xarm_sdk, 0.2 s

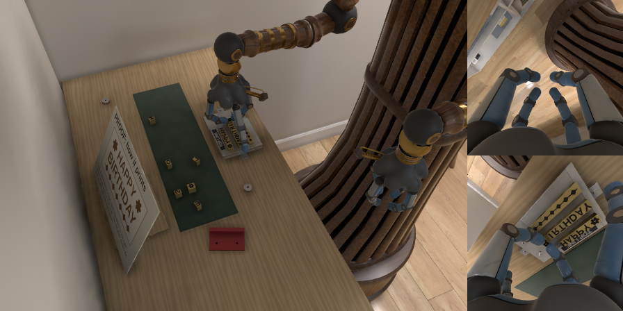R 439 -215 855, 0 0 -100, 100 -7 0, 11, tips 0 -15 164, 133 0 166, 0 16 164, -137 0 163. L 177 240 874, 0 0 -100, -1 -100 0, 34, tips 0 27 179, 27 0 179, 0 -27 178, -27 0 179. Base. Camera 826 638 1844, -27 -57 -78, -91 42 0
right.set_servo_cartesian([438.6, -215.4, 855.5, 179.9, -0.1, 86.2])
right.set_gripper_position(47)
right.move_thumb(0.0, -14.8, 163.5)
right.move_index(133.4, 0.0, 166.2)
right.move_middle(0.4, 15.5, 163.9)
right.move_ring(-136.6, -0.3, 163.0)
left.set_servo_cartesian([176.6, 240.2, 874.0, 179.9, -0.1, -0.5])
left.set_gripper_position(147)
left.move_thumb(0.0, 26.9, 178.8)
left.move_index(26.5, 0.0, 178.6)
left.move_middle(0.0, -26.6, 178.5)
left.move_ring(-27.1, 0.1, 179.3)
base.move(0.0, 0.0, 0.0)

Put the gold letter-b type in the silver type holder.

right.set_servo_cartesian([438.5, -213.8, 849.0, 179.9, -0.1, 86.2])
right.set_gripper_position(0)
right.move_thumb(0.0, -3.6, 154.4)
right.move_index(133.8, 0.0, 165.9)
right.move_middle(-0.5, -2.7, 149.2)
right.move_ring(-136.6, -0.3, 162.9)
left.set_servo_cartesian([176.5, 240.3, 874.0, 179.8, -0.1, -0.5])
left.set_gripper_position(150)
left.move_thumb(0.0, 27.1, 178.6)
left.move_index(26.7, 0.0, 178.6)
left.move_middle(0.0, -27.3, 178.8)
left.move_ring(-27.4, 0.0, 178.8)
base.move(0.1, 0.1, 0.0)
